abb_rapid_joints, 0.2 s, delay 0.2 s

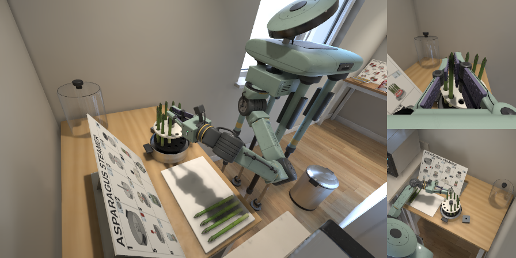R joints -78 68 58 104 -141 -68 -131, 696 49 1085, 28 -96 -7, -96 -28 2, 10. Torso joints 604. Base. Camera 925 543 1423, -45 -67 -59, -87 47 12
MoveAbsJ [-78.0,68.2,58.1,104.2,-141.1,-67.5,-131.1], vmax, fine, tool0;
g_MoveTo 10.1;
Set_torso [604.1];
Set_base [0.0,0.0,0.0];

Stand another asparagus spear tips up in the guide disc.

MoveAbsJ [-79.3,65.0,60.8,105.1,-139.4,-68.1,-128.6], vmax, fine, tool0;
g_MoveTo 7.5;
Set_base [0.1,0.0,0.0];
